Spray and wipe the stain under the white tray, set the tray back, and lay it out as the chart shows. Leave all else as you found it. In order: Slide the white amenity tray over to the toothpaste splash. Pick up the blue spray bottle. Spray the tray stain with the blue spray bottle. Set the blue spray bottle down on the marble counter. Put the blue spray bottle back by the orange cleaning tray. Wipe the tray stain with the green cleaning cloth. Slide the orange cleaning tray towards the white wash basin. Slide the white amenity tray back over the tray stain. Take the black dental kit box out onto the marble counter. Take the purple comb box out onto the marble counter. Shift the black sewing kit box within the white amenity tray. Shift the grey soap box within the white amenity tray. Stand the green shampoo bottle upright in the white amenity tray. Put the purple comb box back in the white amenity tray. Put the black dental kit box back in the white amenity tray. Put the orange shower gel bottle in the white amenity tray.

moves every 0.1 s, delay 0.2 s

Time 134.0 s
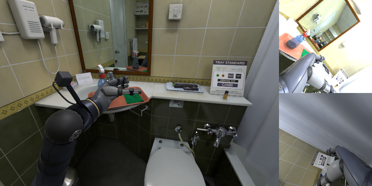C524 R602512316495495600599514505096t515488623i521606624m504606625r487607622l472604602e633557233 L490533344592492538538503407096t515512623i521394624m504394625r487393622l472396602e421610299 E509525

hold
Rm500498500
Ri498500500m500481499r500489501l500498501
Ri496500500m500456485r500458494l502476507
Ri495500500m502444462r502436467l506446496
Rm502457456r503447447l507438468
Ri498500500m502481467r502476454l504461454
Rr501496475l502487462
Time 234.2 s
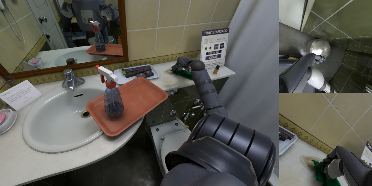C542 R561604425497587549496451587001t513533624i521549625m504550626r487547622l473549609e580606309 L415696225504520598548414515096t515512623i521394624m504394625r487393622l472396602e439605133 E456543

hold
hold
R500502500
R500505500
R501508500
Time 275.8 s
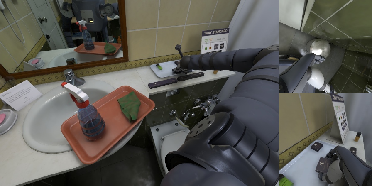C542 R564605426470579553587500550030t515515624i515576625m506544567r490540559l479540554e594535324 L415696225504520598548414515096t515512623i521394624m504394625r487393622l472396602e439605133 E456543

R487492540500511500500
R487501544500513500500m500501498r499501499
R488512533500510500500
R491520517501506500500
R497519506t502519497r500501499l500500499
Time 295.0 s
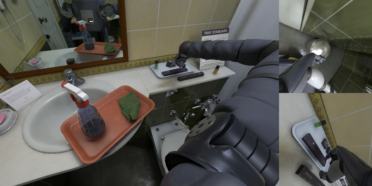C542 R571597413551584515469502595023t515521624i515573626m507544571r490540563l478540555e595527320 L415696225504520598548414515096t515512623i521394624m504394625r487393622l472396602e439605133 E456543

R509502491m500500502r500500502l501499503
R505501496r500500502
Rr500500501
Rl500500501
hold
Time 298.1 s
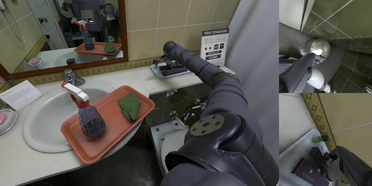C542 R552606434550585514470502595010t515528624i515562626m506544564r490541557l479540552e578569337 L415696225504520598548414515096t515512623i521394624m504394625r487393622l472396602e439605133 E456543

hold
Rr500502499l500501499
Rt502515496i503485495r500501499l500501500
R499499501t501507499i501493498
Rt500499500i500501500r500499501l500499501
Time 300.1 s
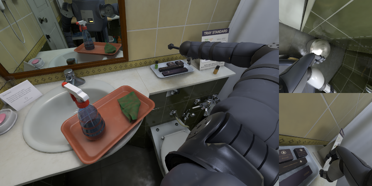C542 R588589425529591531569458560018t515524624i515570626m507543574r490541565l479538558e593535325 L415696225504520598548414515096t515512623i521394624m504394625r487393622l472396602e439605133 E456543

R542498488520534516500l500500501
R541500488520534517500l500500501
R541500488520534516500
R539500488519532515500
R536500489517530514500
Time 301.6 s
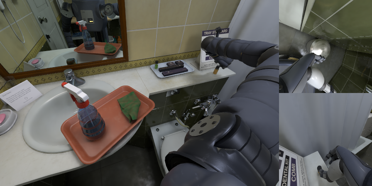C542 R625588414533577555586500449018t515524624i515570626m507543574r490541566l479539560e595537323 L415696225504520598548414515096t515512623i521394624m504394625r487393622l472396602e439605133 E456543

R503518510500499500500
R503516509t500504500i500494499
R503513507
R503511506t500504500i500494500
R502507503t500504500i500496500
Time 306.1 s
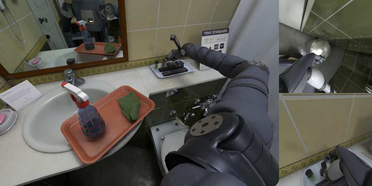C542 R543597442441576527542500591016t515525624i515568625m507545565r490542558l478541553e589553331 L415696225504520598548414515096t515512623i521394624m504394625r487393622l472396602e439605133 E456543

R501498499m500500504r500500504
R507490497m500500502r500500502l500500502
R515481492t500495501i500504500m500500502r500500502
R520475481500503500500t500487501i500513500m500500502r500500502
R522473469500507500500t500480500i500519500m500500502r500500502l500500502
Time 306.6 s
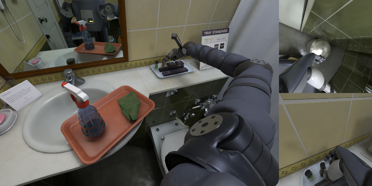C542 R546593440441576527542500591017t515524624i515570626m506544571r490541564l478539557e591549329 L415696225504520598548414515096t515512623i521394624m504394625r487393622l472396602e439605133 E456543

R524472459500510500500m500500502
R526472453499512500500r500499501
R526473452499513500500l501500501
R524475455499512500500
R518481466499509500500
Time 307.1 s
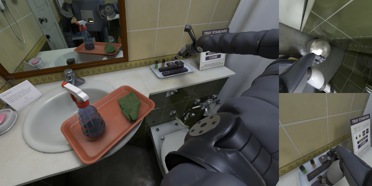C542 R559578419448576538559500581047t515505624i515589626m506544574r490540566l478539559e599518309 L415696225504520598548414515096t515512623i521394624m504394625r487393622l472396602e439605133 E456543

R512487478500506500500
R506494489500503500500
R503497495499501500500
hold
hold
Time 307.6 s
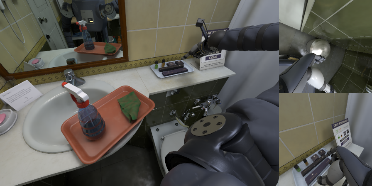C542 R565572408452576543567500574047t515504624i515589626m506544574r490540566l479539560e601511297 L415696225504520598548414515096t515512623i521394624m504394625r487393622l472396602e439605133 E456543

hold
hold
hold
hold
hold
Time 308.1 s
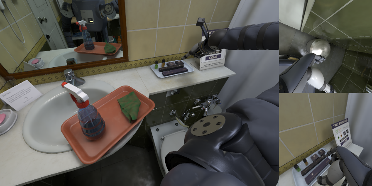C542 R565571408452577543567500575047t515504624i515589626m506544574r490540566l479539560e601510297 L415696225504520598548414515096t515512623i521394624m504394625r487393622l472396602e439605133 E456543

hold
hold
hold
hold
hold
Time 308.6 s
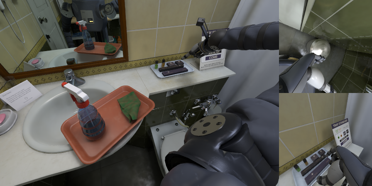C542 R565571408452577543567500575047t515504624i515589626m506544574r490540566l479539560e601510297 L415696225504520598548414515096t515512623i521394624m504394625r487393622l472396602e439605133 E456543

done
